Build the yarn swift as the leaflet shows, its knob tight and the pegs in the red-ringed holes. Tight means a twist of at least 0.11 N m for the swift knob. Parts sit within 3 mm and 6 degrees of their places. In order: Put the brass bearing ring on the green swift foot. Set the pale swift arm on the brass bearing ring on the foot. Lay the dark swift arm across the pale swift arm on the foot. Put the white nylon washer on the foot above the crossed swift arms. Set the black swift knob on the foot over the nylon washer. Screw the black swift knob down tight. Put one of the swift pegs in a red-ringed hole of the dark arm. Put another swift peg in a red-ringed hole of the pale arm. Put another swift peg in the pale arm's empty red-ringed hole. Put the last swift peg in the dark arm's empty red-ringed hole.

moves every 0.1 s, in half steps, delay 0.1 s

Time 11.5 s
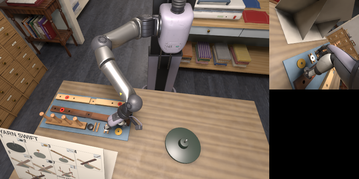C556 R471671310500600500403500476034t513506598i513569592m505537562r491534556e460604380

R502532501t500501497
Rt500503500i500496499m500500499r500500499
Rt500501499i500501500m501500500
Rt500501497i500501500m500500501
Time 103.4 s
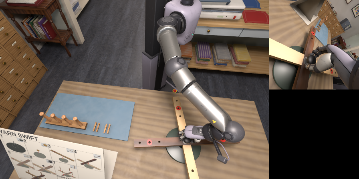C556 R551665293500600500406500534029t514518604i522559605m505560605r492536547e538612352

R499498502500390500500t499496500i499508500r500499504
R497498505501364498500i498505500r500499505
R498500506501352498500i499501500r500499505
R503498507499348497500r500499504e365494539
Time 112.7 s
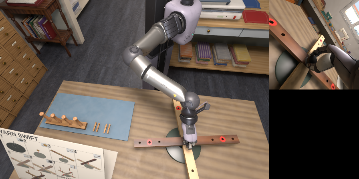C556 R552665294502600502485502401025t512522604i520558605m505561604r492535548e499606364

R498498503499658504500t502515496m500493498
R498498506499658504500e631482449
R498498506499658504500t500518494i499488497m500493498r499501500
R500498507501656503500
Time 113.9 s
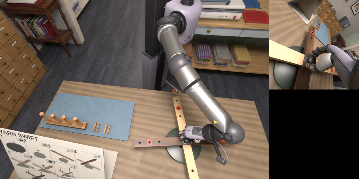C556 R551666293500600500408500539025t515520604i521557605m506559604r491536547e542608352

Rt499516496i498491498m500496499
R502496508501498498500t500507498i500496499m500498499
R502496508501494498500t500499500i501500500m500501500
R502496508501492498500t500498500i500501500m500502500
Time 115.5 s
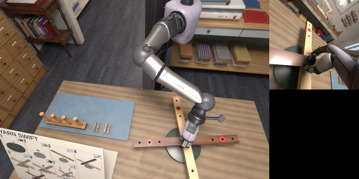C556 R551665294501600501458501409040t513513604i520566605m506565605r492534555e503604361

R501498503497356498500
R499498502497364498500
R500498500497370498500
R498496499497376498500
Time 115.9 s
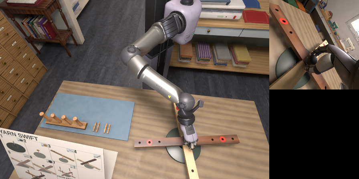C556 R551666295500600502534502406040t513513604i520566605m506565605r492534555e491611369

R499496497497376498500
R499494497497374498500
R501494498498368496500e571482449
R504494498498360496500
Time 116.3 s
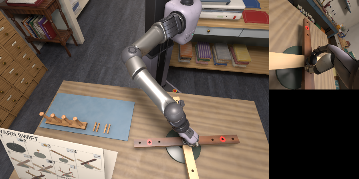C556 R550666294498600502584503445040t513513604i520566605m506565605r492534555e493609367

R509494501497364493500t499505500i500495500m500495500
R512496503498402492500m500499500
R511494505497446493500i500494500
R505496503498482496500t500504500i500495500
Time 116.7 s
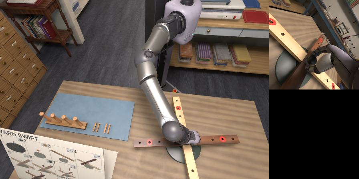C556 R550666294499600501599501510034t513516604i520562606m506563606r492534555e508608358

R501496503498500499500t501500500i500499500m500499500
R501498503500508500500t501509499i499496499m500494499r500500499
R502498501500524500500t502519495i499492498m499489497r500500497
R499498502501562503500t502520495i499491498m499490497
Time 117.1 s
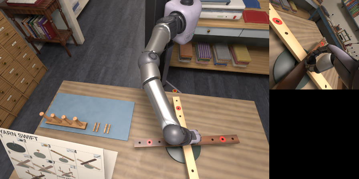C556 R551665294500600500599499517030t513518604i520558605m506563605r492534555e510608357

R501498503501600503500t501517495i499493498m500494498
R501498503500622500500t501518495i499491498m500494498r500500498
R502498504498628499500t501519494i498489497m500492497r500500498
R503498502498626496500t502521492i498487496m499489496r500500498
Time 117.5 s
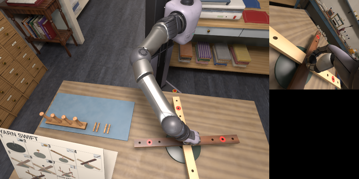C556 R551666294498600501597502477025t513522604i520558605m505560604r492534552e500607363

R503496502497626498500t502523492i498486496m499487496r500500498
R503496502497626498500t502522492m500488496r500500498
R502496501497630498500t502521493i498487496r500500498
R502496501496634499500t502519494i498488497m500489497r500501498
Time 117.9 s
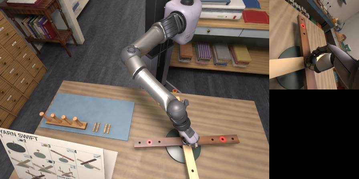C556 R551666294499600502557502418024t512523604i520558605m505560604r492534549e491611369

R502496501497642501500t502516495i498489497m500490497e541470468
R499496502497648501500t502515495i498490497m500491497
R499496502498654503500t502513496i498491497m500492497r499501499
R498496503498656503500t502512497m499492498
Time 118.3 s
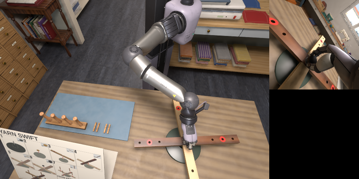C556 R551666294501600502497502400025t512522604i520558605m506561604r492535548e495607366

R498496503499658504500t501514496i498490497e627466441
R497496505499658504500t501519494i498488497m500490497
R498496506499658504500t501522492i498487496
R500496507499658504500t501523492m500490497
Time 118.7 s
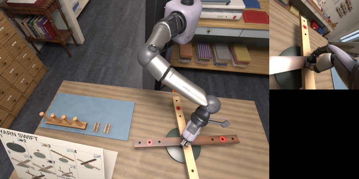C556 R551666293502600501419502441025t514521604i520558605m505559604r491536547e517601356

R500496507501654503500t500526491i498484496m499488496
R502496508501648503500t500525491i499485496
R502496511502616501500t500524492i499486497m500489497
R504496512502574501500t500521493i499489497m500491497
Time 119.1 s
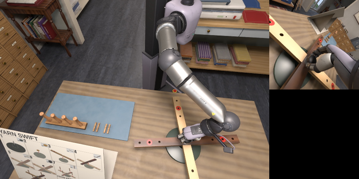C556 R551666293501600500400501508024t514521604i520556605m505558604r491536547e533603352

Rt499517495i498492498m500493498
R503496509t498512497i498493498m500495499
Rt497509498i498495499m500497499
Rt497507499i499496499m500498500
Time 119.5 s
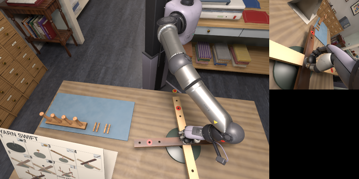C556 R551666293500600500408500539025t514520604i520557605m505558605r491536547e542607352

hold
Ri499495499m500498499
R503498507501496498500t499504499i499498499m500499499
R503498507501494498500t500499500i499500500m500500499
R503496507500492500500t500498500i500501500m500501500
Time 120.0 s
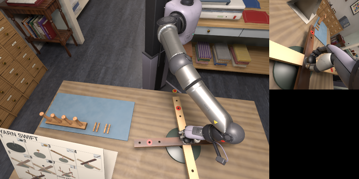C556 R551666293500600500408500539027t514519605i520558605m506560605r491536547e542608352

R503496507500490500500t500497500i500502500m500503500e483502500
R501496506500462500500t499496500i500503500m500504501e460484499
R501498503500424500500t499495500i499507500m500505501r500499503
R499498502500386500500m500503500r500499504e395458513
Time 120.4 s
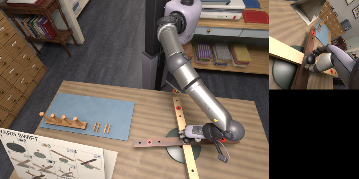C556 R551665294500600500403500524036t514515605i520563606m506564605r491536547e537605352

R499498504500364500500t499498500i499504500m500502500r500500505
R499498504501352498500i500500499r501499505
R504498505499346497500i500499500
R504498505499344497500r500499503e360514546
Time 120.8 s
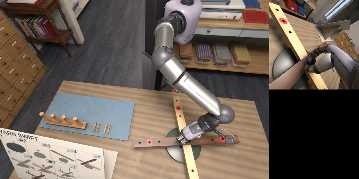C556 R551665293500600501408500462041t513513605i520566605m506565605r492535553e524601354

R504498508498342499500
R504498508498342499500
R504498505498342499500r500500501
R504498505498346499500
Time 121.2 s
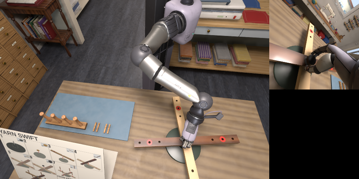C556 R551666294501600502475502403041t513513605i520566606m506565605r491534555e499605364

R502498501497354498500
R500498500497362498500
R498498499497370498500
R498496499497376498500
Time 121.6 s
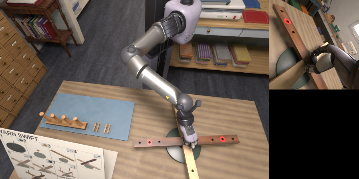C556 R551666295500600502541502409041t513513605i520566606m506566605r491534556e491610369

R499496497497378498500
R499494497497374498500
R501496498498370496500
R504494498498360496500
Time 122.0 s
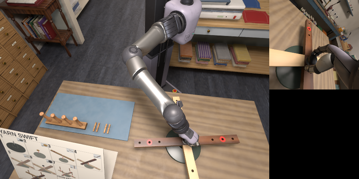C556 R550666294498600502587503451041t513513605i520566606m506566605r491534556e493609367

R507492500497362493500t500506500i500494500m500494500
R512492501497398491500m500499500
R512494503498442492500i500494500
R507496504498480496500t500505500i500500499
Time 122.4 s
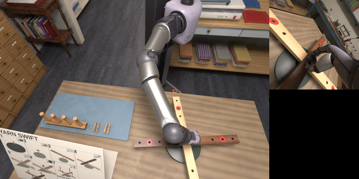C556 R551666294499600501599501513033t513517605i520561606m505563606r491534556e509607358

R502496504498500499500t500505499i500497499m500495499
R501496503500508500500t501515496i499493498m500490497r500500498
R501498503500520500500t502525492i499487497m499486496
R501498503499558502500t503530489i498485496m499487496r500500497e434504530
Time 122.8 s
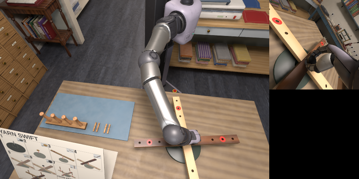C556 R551666294500600501599499516027t513519604i520558605m506560604r491534555e511607357

R501498503501596503500t503529489
R501496503499622502500t503530489i498485496m500487496r500500498
R502496501498628499500t502525491i499486496m500488496r500500498
R503498502497626498500m500487496r500500498
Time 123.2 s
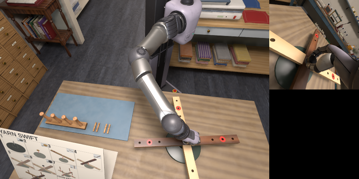C556 R551666294498600501593502462025t513522604i520558605m505560605r491534552e496608365

R503498502498622496500t501520493i498489497m500489496r500500498
R503496502497622498500t500513496i498492498m500492498r500500498
R502496501498626499500t500510497i498494498m500494498r500501498
R501496503498630499500t500508498i499494499m500494499r500501498
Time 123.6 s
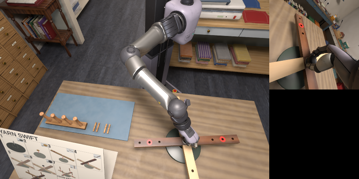C556 R551666294500600502559502419025t513521604i520558605m505561605r491534549e491611369

R499496502497638501500m500493498
R499496502497646501500t501514496i499490498m500490497r500501499
R499498502498654503500t502519494i498487497m500487496r500501499e591446443
R498498503498658503500
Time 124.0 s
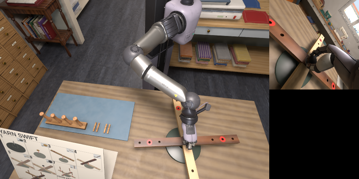C556 R552666294501600502492502400026t512521604i521558605m505561605r491535548e494607366

R497498505499658504500
R497496505499658504500i498489497m500489497
R498496506499658504500t501518495m500490497
R500496507502658504500t500516495i498490497m500492497e641510463
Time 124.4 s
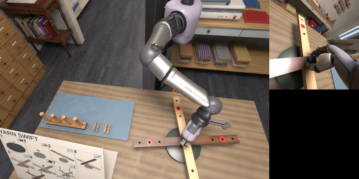C556 R551666293502600501422502438025t514521604i521558605m506559605r491536547e512600358

R500496507502654504500t499515496i498491498m499493498
R502498508502650501500t498513496i498493498m499494498
R503498509502622501500
R505498511500580500500
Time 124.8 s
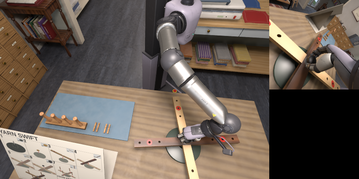C556 R551666293501600500401501514026t514520604i520557605m505559605r491536547e532602353

R505496511500542500500t500518495i499491498m500493498
R505496511500516500500t500523493i498488497m500490497
Rt500525492i498487496m500489496
hold
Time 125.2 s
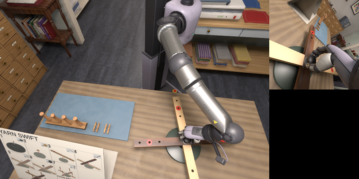C556 R551666293500600500408500539025t515520604i521557605m505559605r491536547e542607352

Rt498522493i498488496m500490497
Rt499512497i499494498m500495498
R503496507501494498500t500500499i499500500m499500500
R503496507501492498500t500499500i500502500m500502500
R503496507500488500500t499497500i500502500m500503500
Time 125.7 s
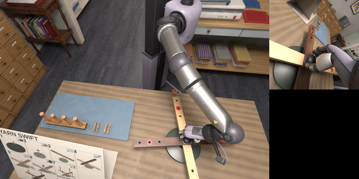C556 R551666293500600500408500539028t516519604i521559605m505560605r491536547e542607352

R501496506500466500500t499497500i500503500m500504500e464486500
R501496503500428500500t499495500i499506500m500505500r500499502
R499496502500390500500t498496500i499506500m500503500r500499504
R499496502500364500500i499503500r500499504e381458519
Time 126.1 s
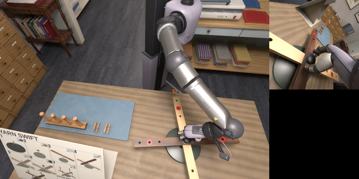C556 R551666294500600500402500519037t515515604i521564605m505564605r491535548e538605352

R501498506500352500500m500501500r500499505
R504498505499348497500t499499500r500499504
R506498506499346497500r500499504e362508544
R506498506499344497500e360530553
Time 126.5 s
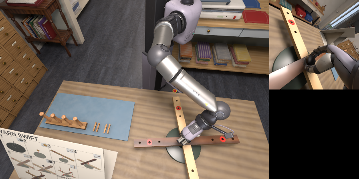C556 R551665293500600501416501446040t513513604i520566605m505566605r491534554e520599355

R506498506498344499500t499500500
R504498505498344499500
R502498504497348501500
R502498504496354499500
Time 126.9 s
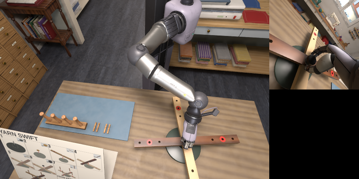C556 R551665294501600502482502402040t513513604i520566605m505566605r491533556e500604363

R501498503497362498500
R500498500497370498500
R498498499497376498500
R499496497497378498500
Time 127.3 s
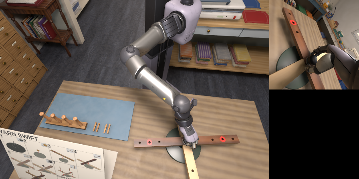C556 R551666295500600502552502414040t513513604i520566605m505566605r491533556e491611369

R499496497497378498500
R499494497497376498500
R502494497498368496500
R506494499499362494500t500503500i500497500m500497500
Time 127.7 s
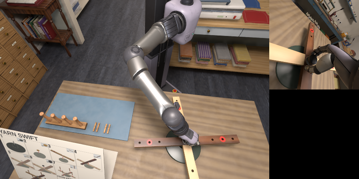C556 R550666294498600502595503469040t513513604i520566605m505566605r491533556e498607364

R512494501498392492500t500505500i500495500m500496500
Ri500495500m500501500
R509494504497474493500t500504500i500495500
R501496506498498499500t500504500i500495500
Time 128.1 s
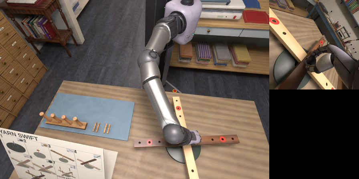C556 R551666294500600501599500514033t513517604i520561605m505564605r491533556e510606358

R499496504498506499500t500505499i500498499m500496499
R501498503499514502500t501516496i499494498m500490498r500500498
R501498503501548503500t503526491i498488496m500486496
R501498503501588503500t504528490i498486496m500488496r500500497e414508546
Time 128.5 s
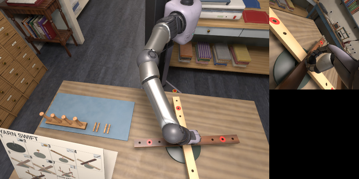C556 R551666294500600500599500511027t512520604i520558605m505560604r491534555e509606358

R501496503500618500500t504528490i498484496m500488497
R502496504498626499500t504525491i498486496m500489497r500500498
R502496504497626498500t505527490i498484495m500487496r500500498
R505496503497622498500t505525491r500500498
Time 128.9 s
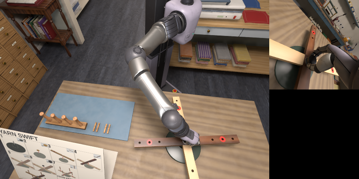C556 R551666294498600502590502456025t511522604i520559605m505561604r491534552e497608365

R505496503497622498500t505523492i498485496m500488497r500500498
R503496502497624498500t505521493i498486496m500489497r500500498
R503496502498628499500t505520494i498487497m500490498r500501498
R501496503498636499500t505518494i499487497r500501498
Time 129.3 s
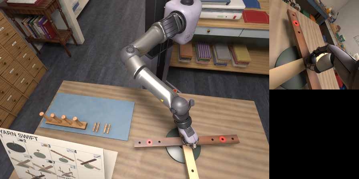C556 R551666294500600502546502411026t511522604i520559605m505561604r491534549e491610369

R501496503497644501500t504517495i499488497m499491497
R501496503498650503500t504516495r500501499
R501496503498654503500t503515496r500501499
R501496503498656503500t503516496m500492498r500501499
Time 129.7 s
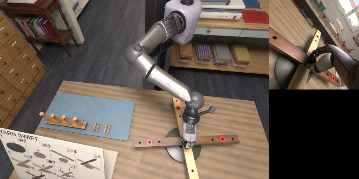C556 R551666294501600502474502403026t513522604i521559605m504560604r491535548e497605365

R501496503498658503500t503518495i498487497r500501499
R499496504499658504500e640490454
R501496506501656503500
R501498506501652503500
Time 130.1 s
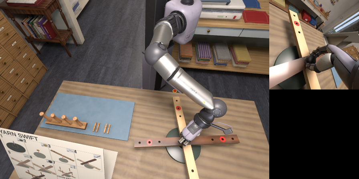C556 R551666293501600500412501453026t514520604i521558605m505558604r491536547e517598356

R503498507501648503500t501518494i498490497m500495498
R503498507502628501500t501516496i498491498m500496499
R503498507500588500500i498492498m500497499
Rt501519494i498490497m500495498
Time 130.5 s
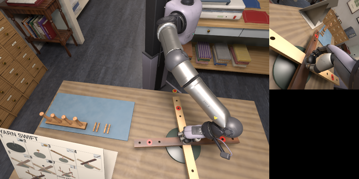C556 R551666293500600501403500526026t513520604i520558605m505558604r491536547e537603352

R503496507t501519495
R501496506500506500500t501519494i498489497
Rt501522493i498488497m500493498
hold
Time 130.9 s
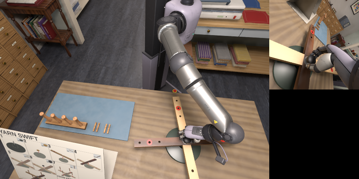C556 R551666294501600500408500540026t514520604i520558605m505558604r491536547e542606352

R501496506i498487497
R501496506500496500500t500513496i499492498m500496498
R501496506500494500500t500502500i500498500m500499500
R501496506500492500500t500499500i500501500m500501500
R499496504500490500500t499497500i499502500m500503500
